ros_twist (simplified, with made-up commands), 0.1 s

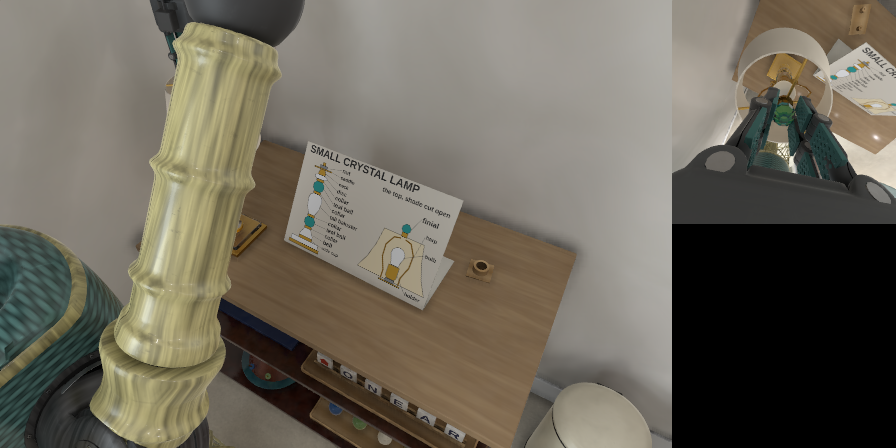R 628 204 493, 0 1 -100, 23 -97 -1, 23. Base. Camera 30 -544 943, 58 40 -71, 54 -84 -3

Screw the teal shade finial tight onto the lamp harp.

twist: {linear: {x: -0.003, y: 0.001, z: -0.028}, angular: {x: 0.00, y: 0.00, z: 0.00}}
gripper: {position: 0.015}
cmd_vel: {linear: {x: 0.000, y: 0.000}, angular: {z: 0.00}}
